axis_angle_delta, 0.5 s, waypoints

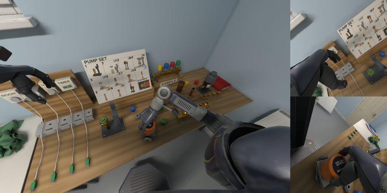R 355 -105 131, 0 0 -100, -41 91 0, 76, tips 13 2 125, 24 93 126, 6 93 125, -10 43 56, -22 42 51. L 434 269 439, 2 -11 -99, -100 -4 -1, 66, tips 15 -7 124, 24 -87 125, 6 -88 125, -10 -40 66, -22 -39 59. Base. Head -14 49. Camera 110 -19 693, 64 -16 -75, -25 -97 0

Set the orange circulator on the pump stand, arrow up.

right position: -0.2 0.0 0.3; rotation: 0.02 0.00 -1.00 20.7; gripper: 6.1; thumb: 0.6 4.0 -0.5; index: -0.2 -2.1 0.0; middle: 0.0 -2.0 -0.3; ring: 0.0 0.0 0.0; little: 0.0 0.0 0.0
left position: -3.0 -7.5 -4.8; rotation: -0.95 -0.12 0.30 6.4; gripper: 6.6; thumb: 0.0 0.1 0.0; index: 0.0 0.0 0.0; middle: 0.0 0.1 0.0; ring: 0.0 -0.1 0.0; little: 0.1 0.0 0.0
base: 0.0 0.0 0.0
